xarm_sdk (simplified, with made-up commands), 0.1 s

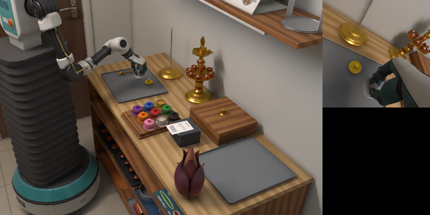R 430 -375 899, 0 1 -100, 79 -61 0, 7, tips 15 35 124, 24 55 126, 7 58 125, -10 42 56, -22 41 51. Base. Camera -891 -1726 1924, 62 55 -56, 67 -74 2
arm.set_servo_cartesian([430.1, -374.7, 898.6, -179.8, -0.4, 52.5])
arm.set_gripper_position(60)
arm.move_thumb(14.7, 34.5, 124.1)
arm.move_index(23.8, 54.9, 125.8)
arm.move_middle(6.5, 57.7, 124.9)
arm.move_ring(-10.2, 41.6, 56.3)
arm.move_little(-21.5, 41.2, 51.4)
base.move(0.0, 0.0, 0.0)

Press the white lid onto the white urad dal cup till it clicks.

arm.set_servo_cartesian([405.6, -419.5, 898.3, -180.1, -0.1, 42.3])
arm.set_gripper_position(0)
arm.move_thumb(16.7, 45.9, 120.7)
arm.move_index(22.6, 47.0, 122.8)
arm.move_middle(6.1, 51.3, 121.9)
arm.move_ring(-10.4, 42.9, 55.8)
arm.move_little(-21.1, 41.2, 51.4)
base.move(0.1, 0.1, 0.0)
